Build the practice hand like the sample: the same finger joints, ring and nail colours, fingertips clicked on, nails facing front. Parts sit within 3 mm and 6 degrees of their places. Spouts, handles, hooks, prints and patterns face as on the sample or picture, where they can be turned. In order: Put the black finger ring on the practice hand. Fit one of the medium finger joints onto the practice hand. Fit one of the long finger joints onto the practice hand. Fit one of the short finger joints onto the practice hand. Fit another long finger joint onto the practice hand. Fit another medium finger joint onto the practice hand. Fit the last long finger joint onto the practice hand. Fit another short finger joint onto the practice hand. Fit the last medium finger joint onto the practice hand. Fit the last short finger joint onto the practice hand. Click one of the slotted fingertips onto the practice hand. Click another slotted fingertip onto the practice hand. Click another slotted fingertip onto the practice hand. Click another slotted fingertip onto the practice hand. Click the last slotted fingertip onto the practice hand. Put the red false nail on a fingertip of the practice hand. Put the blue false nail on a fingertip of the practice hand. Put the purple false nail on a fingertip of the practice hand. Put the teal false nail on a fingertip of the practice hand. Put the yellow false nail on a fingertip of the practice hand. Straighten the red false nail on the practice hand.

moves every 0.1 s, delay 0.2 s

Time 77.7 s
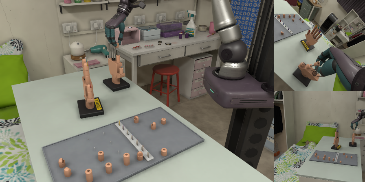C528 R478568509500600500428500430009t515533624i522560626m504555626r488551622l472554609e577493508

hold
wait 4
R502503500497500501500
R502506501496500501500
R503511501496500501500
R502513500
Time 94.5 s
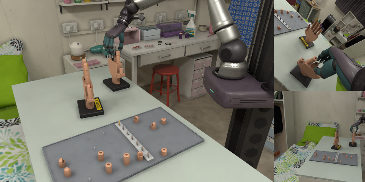C528 R475577514495600496428494430026t515526624i521567626m504567625r488568622l472569609e575496514

R501453447500498499500
R500466433501498499500
R500480425501497499500
R500491421
R500500420500498499500
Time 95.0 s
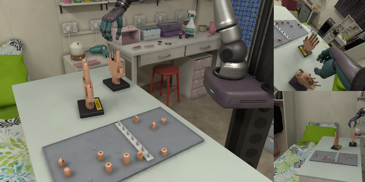C528 R475558496496600497430495429026t515526624i521567626m504567625r488568622l472569609e579490502

R500507420500498499500
R500513420500497499500
R501517421
R501521422501497500500
R501524423
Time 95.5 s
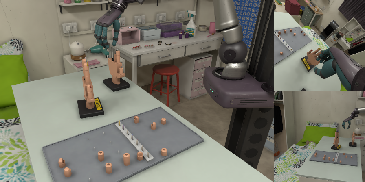C528 R474560464498600497432497426025t515526624i521567626m504567625r488568622l472569609e576489494

R500526423501498500500
R500528424500498500500
R500530426500498500500
R501532427500497500500
R501535428
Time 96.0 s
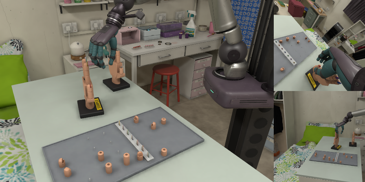C528 R474570432499600499435498424025t515526624i521567626m504567625r488568622l472569609e567492486

R501537429500498500500
R501539430500498500500
R501541432500498500500
R501545434500498500500
R501549438500498500500
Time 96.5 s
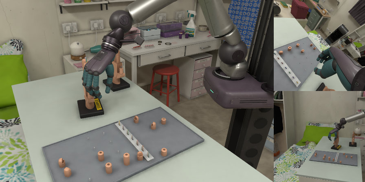C528 R473583406500600499437499422025t515526624i521567626m504567625r488568622l472569609e556497475

R501550446501498500500
R501548457
R501542472
R501533485
R501522494
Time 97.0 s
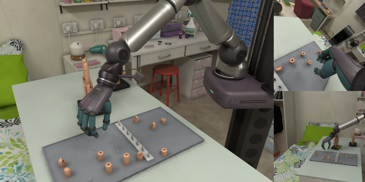C528 R473605380501600500439501421025t515526624i521567626m504567625r488568622l472569609e545512455

hold
hold
hold
hold
hold
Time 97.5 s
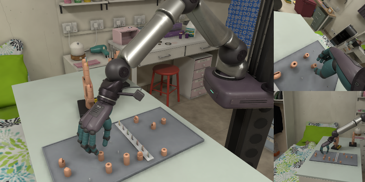C528 R473612377500600500439500421025t515526624i521567626m504567625r488568622l472569609e543515453

hold
R500499502
hold
hold
R501498502
hold
hold
R501499501
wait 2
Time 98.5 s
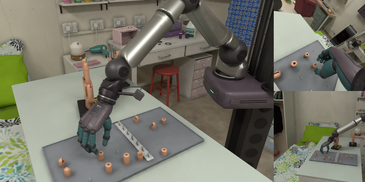C528 R473612377500600500439500421025t515526624i521567626m504567625r488568622l472569609e543514453

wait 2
R501503501
R500506502
R500511502
R500513502t500504500i500494500m500495500r500495500l500495500
R501514501
R501512501t500504500i500494500m500495500r500495500l500495500
R501508501t500503500i500494500m500495500r500495500l500494500
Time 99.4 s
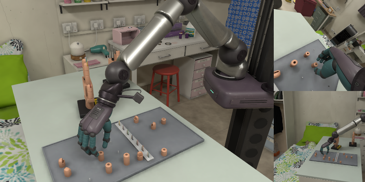C528 R473616378500600500439500421021t515528624i521564626m504565625r488565622l472567609e541517453

Rt500503500i500494500m500495500r500495500l500494500
Rt500499500i500499499m500495500r500495500l500494500
Rm500495500r500495500l500494500
Rm500495500r500495500l500494500
Rm500495500r500495500
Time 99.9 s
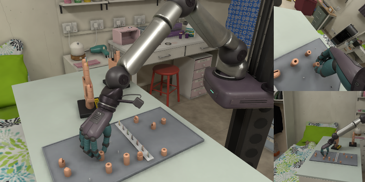C528 R473618378500600500439500421013t515530624i522560626m504557625r488558622l472558609e540518453

Rt500502500m500500499l501499500
Rt500507499i499497499m500500499
R501495501t500506499
R501488501i500496499m500499500
R501478501r500499500l500499500
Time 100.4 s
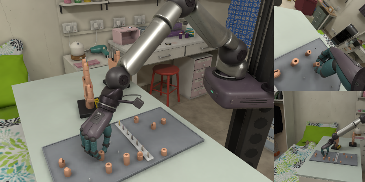C528 R473619378500600500439500421011t515531624i521560625m504554625r488552622l473554610e540518453

R501469503t501505499i500495499m500498499
R501459511
R501449524t501506499m500498499
R501444538500501500500i499495499r500499500
R501443551t501508498i499494498l500499500
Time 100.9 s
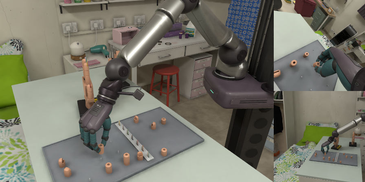C528 R473610379500600500439500421010t515532624i521560625m504553625r488551622l473553610e543514454

R501447559500502499500
R501452565500502499500t501509498i500492498m500498500r500499500
R502457568500502499500t501510498m500497500
R502460571500502500500t501511497i500491497m500497499
R502463573500502500500t502511497
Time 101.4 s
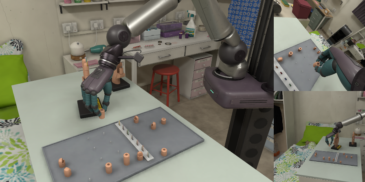C528 R473587401500600500437500422009t515533624i521560626m504553625r488550622l473552610e555499473

R502465574500502500500t502512497i499489497m500497499r500499500l500498500
R502468575500502500500i499489497
R502470575500502500500
R501472576500502500500t503511497i499488496m501500500
R502474577500502499500
